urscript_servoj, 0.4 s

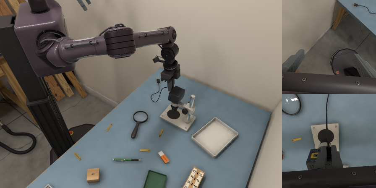R joints 115 38 -129 84 -71 14 -172, 568 -305 177, 8 -12 -99, 83 56 0, 10. L joints 66 128 -12 142 -78 53 -64, 280 321 424, 40 -18 -90, -32 -95 4, 110. Torso joints 767. Base. Camera 170 -965 859, 24 68 -69, 94 -34 -1
servoj([2.0100, 0.6671, -2.2539, 1.4581, -1.2330, 0.2425, -2.9972]) # right
rq_move(232) # right
servoj([1.1475, 2.2283, -0.2018, 2.4751, -1.3690, 0.9176, -1.1232]) # left
rq_move(0) # left
set_torso([0.767])
set_base([0.000, 0.000, 0.0000])

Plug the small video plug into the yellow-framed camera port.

servoj([2.0150, 0.6733, -2.2422, 1.5018, -1.2381, 0.2303, -2.9634]) # right
rq_move(255) # right
servoj([1.1541, 2.2314, -0.2051, 2.4759, -1.3712, 0.9210, -1.1273]) # left
set_base([0.000, 0.000, 0.0002])
